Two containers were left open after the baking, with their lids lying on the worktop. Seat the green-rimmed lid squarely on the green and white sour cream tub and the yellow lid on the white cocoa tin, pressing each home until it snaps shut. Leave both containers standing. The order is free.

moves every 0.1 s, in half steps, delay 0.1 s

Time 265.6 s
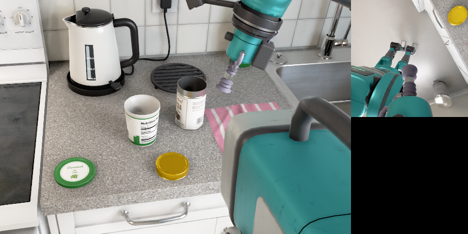C537 R519579383471595490514515598040e596564390

hold
R497504503500502500500
R490516514505506497500
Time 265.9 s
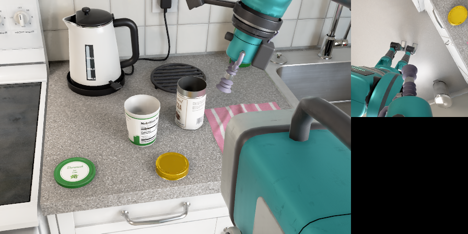C537 R518579383470595490515515598040e596564390

R479538534510514492500e482498514
R466562553515522489500e468500527
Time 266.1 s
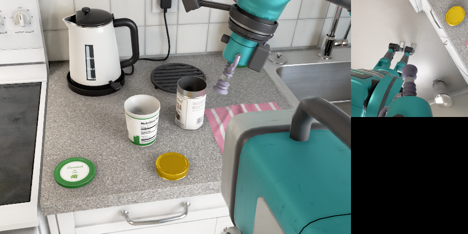C537 R516583386473596495520510597040e594564391

R458586570522528487500e461502533
R457602580530530487500e453504538
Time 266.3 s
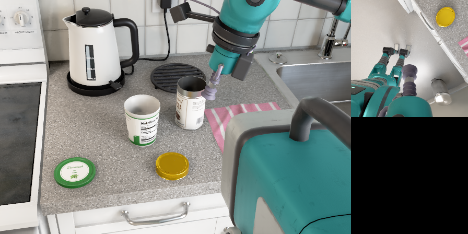C537 R511592394478597505530502595040e590564395

R460614587535526490500e450510541
R462620585536522495500e449516541
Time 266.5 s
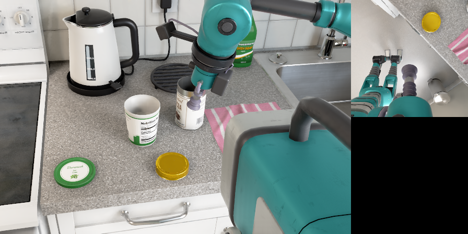C537 R507605403483597520540488591040e584565399

R468618579536516497500e449522541
R473610565533508500500e453526538
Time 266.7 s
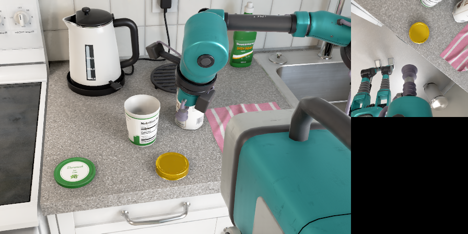C537 R503618412487593533545476586040e578567404

R477598552530502505500e461526533
R481584536523500508500e468526527
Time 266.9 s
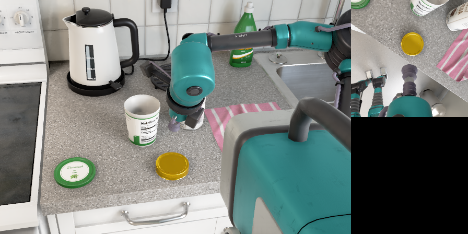C537 R501629418486589543546467582040e574570408

R486564523515498506500e476522521
R493542513509496504500
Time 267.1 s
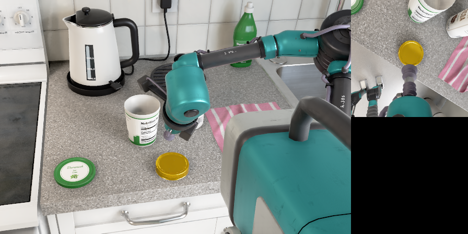C537 R499637421484586548547464581040e571573410

R497518505
R500506502
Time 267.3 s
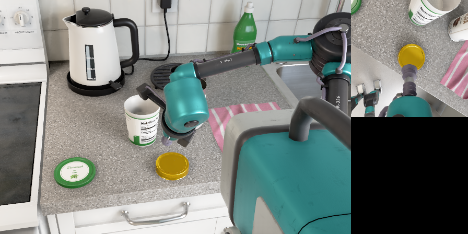C537 R498639421482585549546463581040e570574411

hold
hold
R504508501498500500460
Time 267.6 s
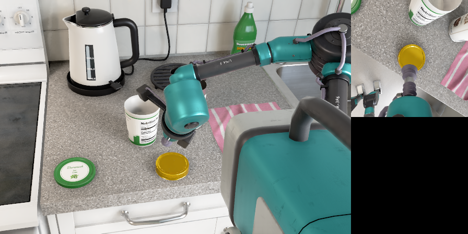C537 R498639421482585549546463581040e570574411

R507522504492502498500
R515542508483504496500
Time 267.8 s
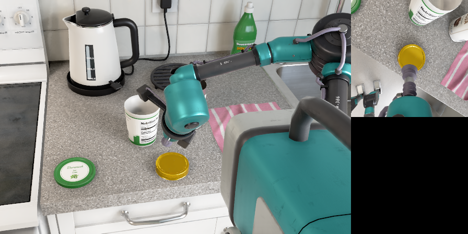C537 R499640422483586548546464581040e571575411

R519558513477504492500
R517570521477504492500
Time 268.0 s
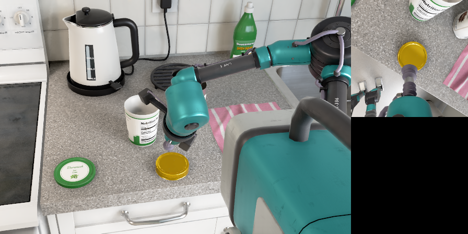C537 R501646423485590542547469583000e571579413

R512572526481504493500
R505562528486504497500
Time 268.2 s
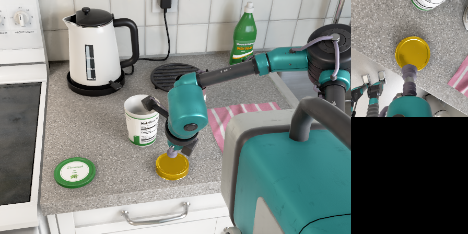C537 R502654425489593535547474584000e570583415

R499550527492502498500
R497536522
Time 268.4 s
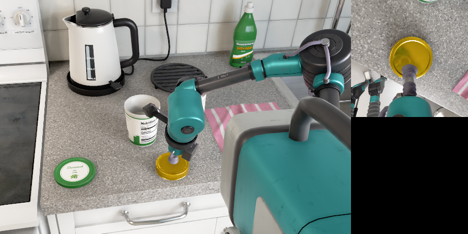C537 R503660429491595530548478585000e568585416

R496522517
R497514512
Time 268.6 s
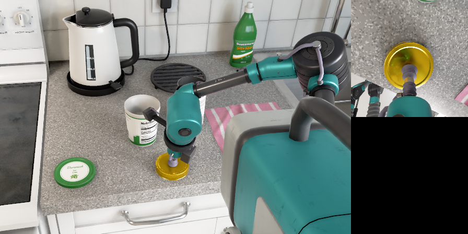C537 R502664431491595530548478585000e567586417

R498512508
R499508504
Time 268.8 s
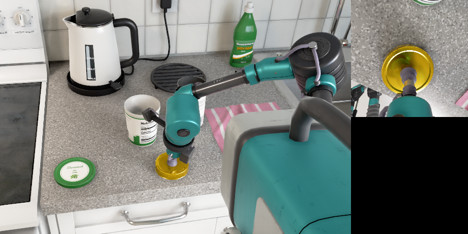C537 R502665432491595530548478585000e566586417

hold
hold
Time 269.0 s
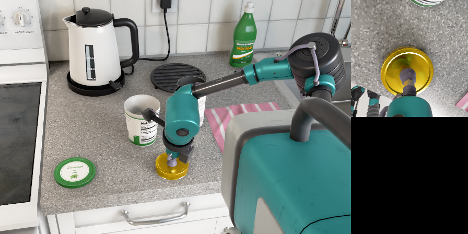C537 R502665432491595529548478585000e566586417

R502492500
R504472499
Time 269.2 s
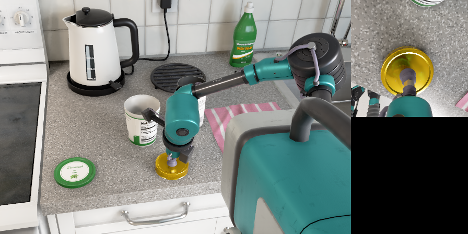C537 R502665432491595529548478585000e567586417

R505440503
R509418513502500500500
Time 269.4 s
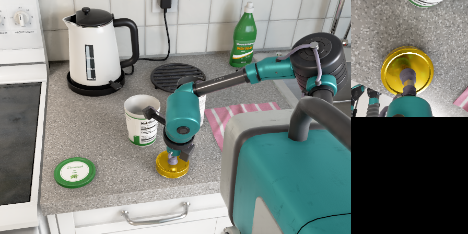C537 R502660432491595530548478585000e570585416

R512410528504500501500
R514410541
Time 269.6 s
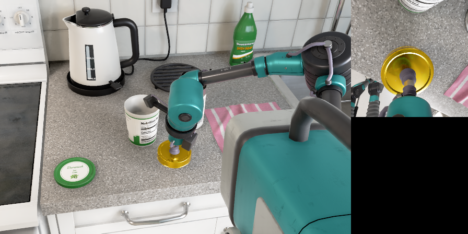C537 R503651434490595530548478585000e575584414

R518414552506500501500e529502491
R520422561508500502500e522502493
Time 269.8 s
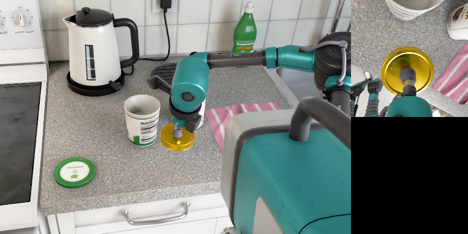C537 R505641439490594531548477585000e578584413

R523434572508500500500e514500495
R524444578510502501500
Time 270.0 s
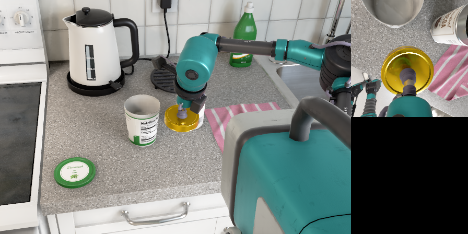C537 R508632446489594533548476584000e580584412

R524458576510502502500
R522470567510500502500
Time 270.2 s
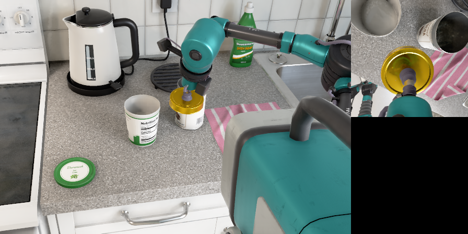C537 R510627455489592536549473583000e580584412

R514482549
R509492531506500501500
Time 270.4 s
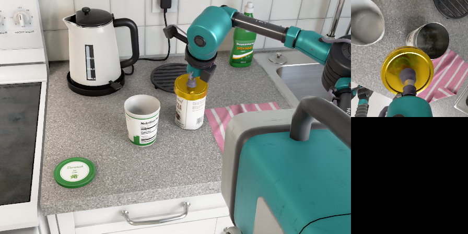C537 R513624462488592538549472582000e580584412

R504496516
hold
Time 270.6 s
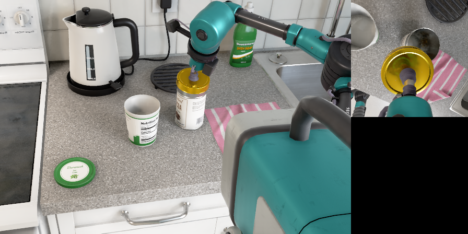C537 R513623465488591540549471582000e580584412

hold
hold
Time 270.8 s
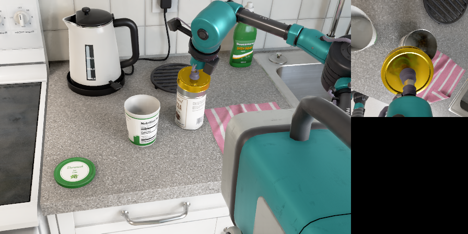C537 R513623465488591540549470582000e580584412

hold
R501504513502500500500
R502510525506500501500
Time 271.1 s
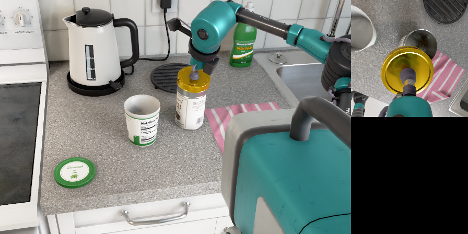C537 R513623466488591540549470582000e580584413

R505520538507500504500
R505528547507500504500
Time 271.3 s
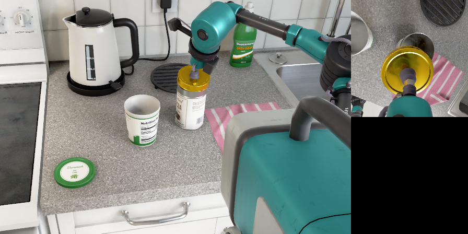C537 R514626470487590542549469581000e579585413

R504528540507500504500
R502524525
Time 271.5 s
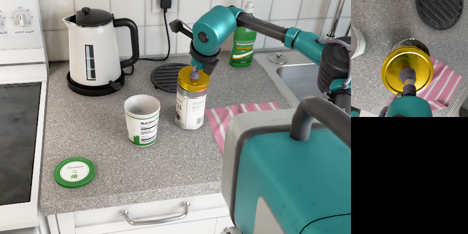C537 R514629475486589544550468581000e578586414

R501518513
R499512506
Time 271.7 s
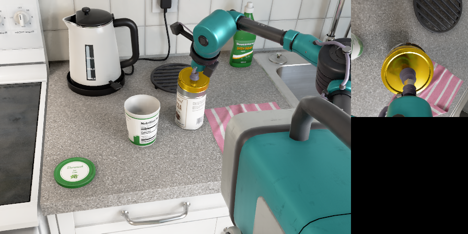C537 R514631476485588545550468580000e578587414

R499506506
R498504510
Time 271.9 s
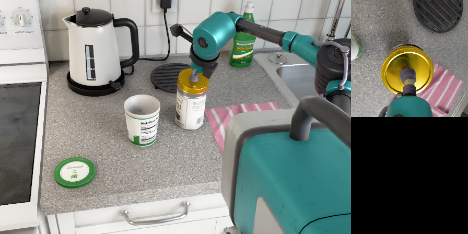C537 R514632477485588545550467580000e577587415

R495502511
R496500509
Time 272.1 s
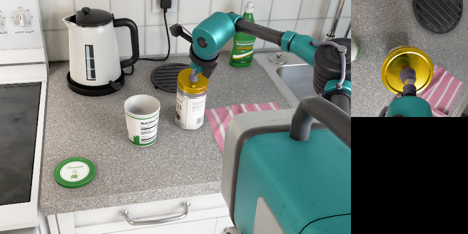C537 R514632478485588545550468580000e576587415

R498502508494500499500
R499506506487500495500
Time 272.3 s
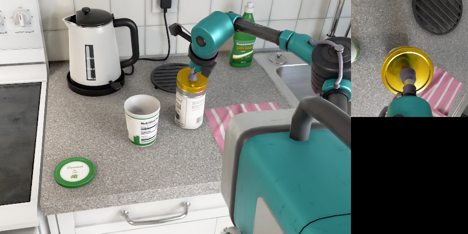C537 R514632479486589543550469581000e574586415

R499508504485500494500
R499508504484500496500
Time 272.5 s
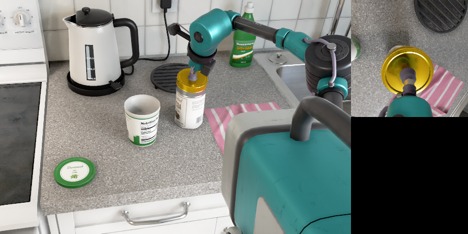C537 R514633479488592537549473583000e571586416

R500506502484500496500
R500506502484500496500
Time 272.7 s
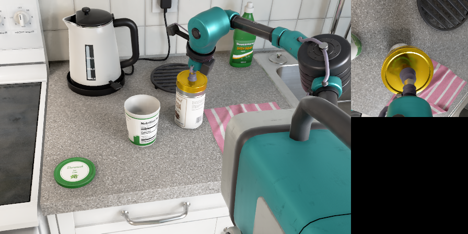C537 R513634479490595531548478585000e568586417

R500512502490500498500
R500518500
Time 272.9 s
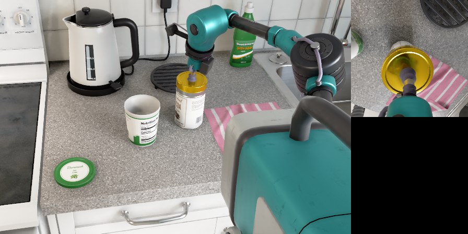C537 R513635479491596526548481586000e566586417

R500518500
R500518502
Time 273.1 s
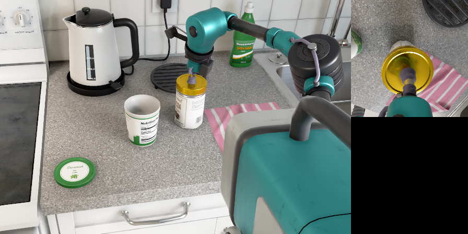C537 R513636479491596527548481586000e566587417

R499522504
R499526504
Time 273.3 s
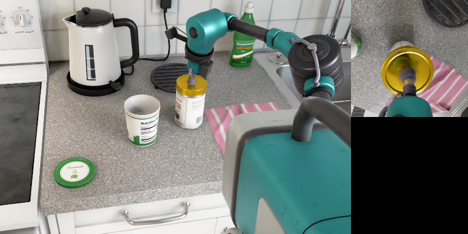C537 R513637480491596527548481586000e566587417

hold
R500522502
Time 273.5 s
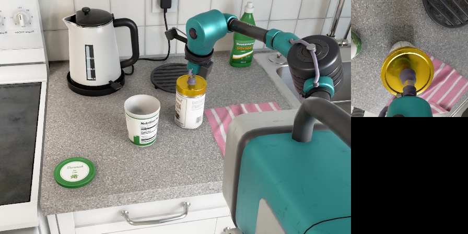C537 R513637480491596527548481586000e566587417

hold
hold
R500506500500500498530
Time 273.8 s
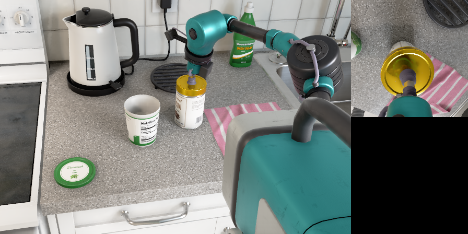C537 R513637480491596527548481586000e566587417

R499488496502500500500
R491460485509498506500
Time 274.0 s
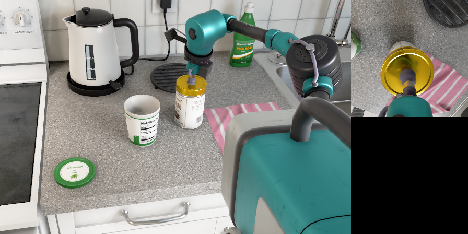C537 R513637479491596526548481586000e566587417

R484438475520498511500
R473448468528496513500
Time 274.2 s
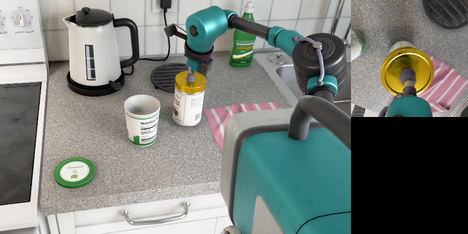C537 R512630477487594533548477585000e570585416

R465470466529494516500e540500489
R460486461531494518500
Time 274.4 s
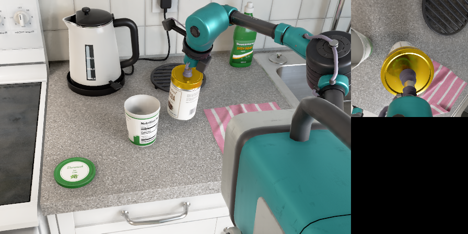C537 R508627473481588543548470583040e574584414

R457492456531494518500
R451496449531494518500
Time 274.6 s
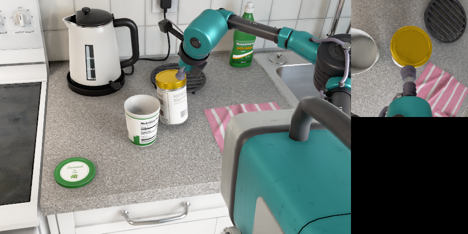C537 R503626468474581552548464580040e578584413

R442500442528492519500
R436506434524490520500
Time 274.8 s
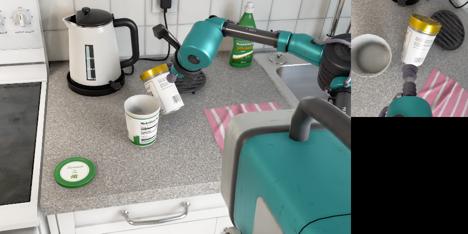C537 R497626462466572560549459577040e578583413

R431510429518488519500
R428514426511488513500
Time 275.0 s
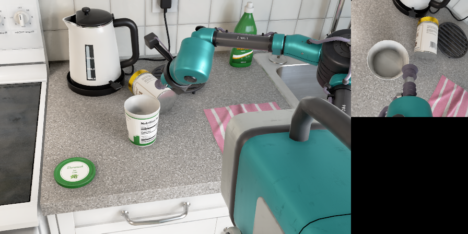C537 R489627454459565564548456576040e575580413

R428516426504488509500
R428522426499490504500
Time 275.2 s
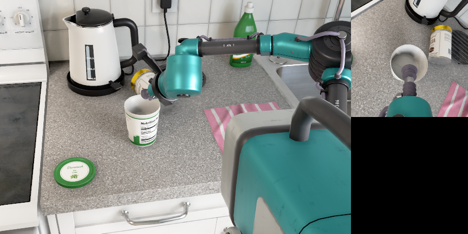C537 R481628446454562563546456577040e568576412

R430526427495492497500
R429530429490492489500
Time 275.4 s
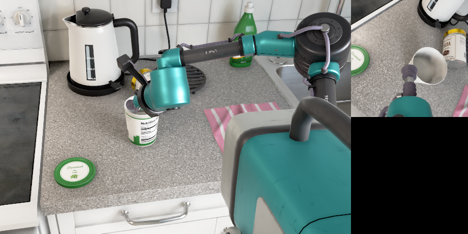C537 R473631437452564561544457579040e559573412

R431534429487492484500e407488491
R433538430486494480500e410512498
